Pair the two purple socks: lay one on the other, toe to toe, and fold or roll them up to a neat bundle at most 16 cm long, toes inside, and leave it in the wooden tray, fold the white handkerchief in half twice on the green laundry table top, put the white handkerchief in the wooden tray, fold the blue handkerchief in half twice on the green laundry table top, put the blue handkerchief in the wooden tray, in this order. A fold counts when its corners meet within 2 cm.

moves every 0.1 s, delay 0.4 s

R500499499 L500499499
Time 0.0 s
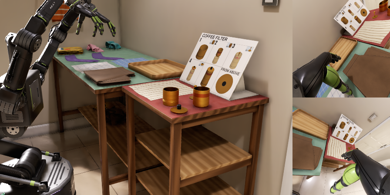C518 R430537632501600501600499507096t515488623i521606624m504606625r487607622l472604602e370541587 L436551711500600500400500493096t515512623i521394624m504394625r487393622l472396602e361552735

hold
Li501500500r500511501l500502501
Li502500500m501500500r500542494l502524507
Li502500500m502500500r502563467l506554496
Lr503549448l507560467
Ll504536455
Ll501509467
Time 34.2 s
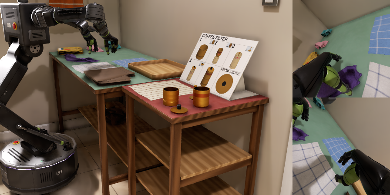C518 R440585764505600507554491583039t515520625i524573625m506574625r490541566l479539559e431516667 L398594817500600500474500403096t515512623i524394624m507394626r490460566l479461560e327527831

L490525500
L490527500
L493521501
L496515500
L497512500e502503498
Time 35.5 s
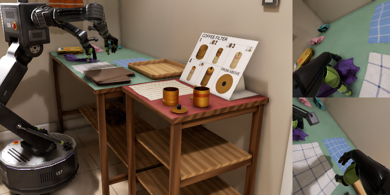C518 R440585764505600507554491583039t515520625i524573625m506574625r490541566l479539559e431516667 L395610817500600501475501403096t515512623i524394624m506394625r490460566l479461560e326535831

Lt500486500i500512500m500513500
Lt500487501i500510500m500513501
Lt500492500i500504499m500506500
L498502500t500493500i500503500m500505500
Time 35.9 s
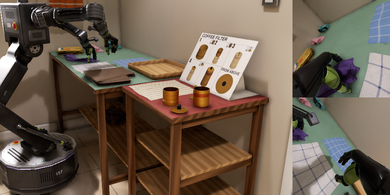C518 R440585764505600507554491583039t515520625i524573625m506574625r490541566l479539559e431516667 L395610818500600501475501403089t515506624i524404626m506400625r490460566l479461560e326535831

Lm500505500
Lt501493500i500504500m500503500
Lt501481500i500509500m500508500r500500497l500500498
Lt502471497i499514499m500513498l501500497
Lt502468495i499514498m500515498r500500497
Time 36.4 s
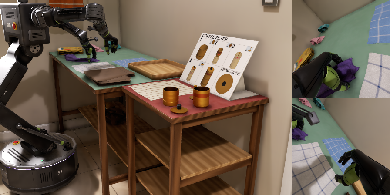C518 R440585764505600507554491583039t515520625i524573625m506574625r490541566l479539559e431516667 L395609817500600500474500403067t515495624i523415625m506412625r490460566l479461560e326535831

Lt502472493i499514497m500514497r500500497l501499497
Lt501483495i499513498m500512498
L497498499t501489497i499512498m500510498r500500497l500500498
L493486500498501495500t501492498i500510498m500508499r500500497l500500498
L490473502497501490500t501490497i500511498m500508499l500500498
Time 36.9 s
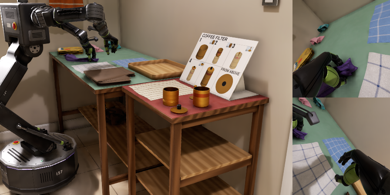C518 R440585764505600507554491583039t515520625i524573625m506574625r490541566l479539559e431516667 L395610817500600500474500403028t516470622i523429624m506425623r490460563l479461557e326535831

L486470505497503487500t501488496i499511498m500507499r500499497l500499498
R498498500 L483474506497506485500t501487495i498512497m500508498l500499498
L482480506497508485500t500485494i498514496m499509497r499499498e459490522
L482484505498509485500t500484493m499509497r499499499l500499499
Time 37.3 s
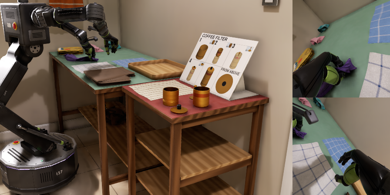C518 R440585764505600507554491583039t515520625i524573625m506574625r490541566l479539559e431516667 L394606818505600499474500403005t517458620i523439623m506437622r491460559l479460554e321533835

L482487505499510486500i499515495
L482489506499511486500t500482493m500509497r500498499l500499499
L482490506498511485500i498515495
L483491505498510486500t500481492m500509496
